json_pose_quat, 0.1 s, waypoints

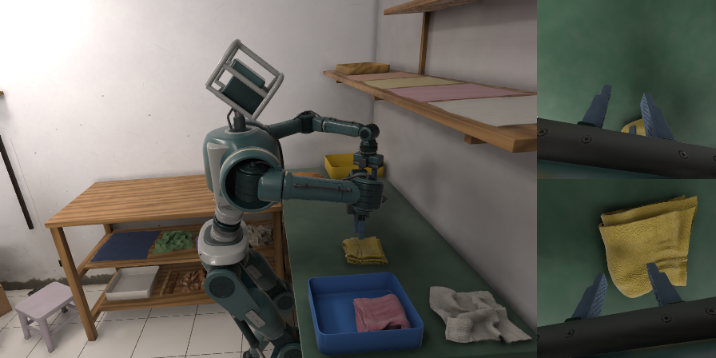R 429 -25 63, -3 -17 -99, -11 -98 17, 55. L 524 160 183, 0 0 -100, 64 -77 0, 41. Base. Camera 40 -1087 723, 6 93 -36, 99 -9 -7
{"right": {"position": [0.429, -0.025, 0.063], "rotation": [0.085, 0.995, -0.058, -0.009], "gripper": 0.055}, "left": {"position": [0.524, 0.160, 0.183], "rotation": [0.002, 0.940, 0.340, 0.001], "gripper": 0.041}, "base": [0.000, 0.000, 0.000]}

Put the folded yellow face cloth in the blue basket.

{"right": {"position": [0.429, -0.026, 0.050]}, "left": {"position": [0.524, 0.160, 0.182], "rotation": [0.000, 0.942, 0.336, 0.000]}}
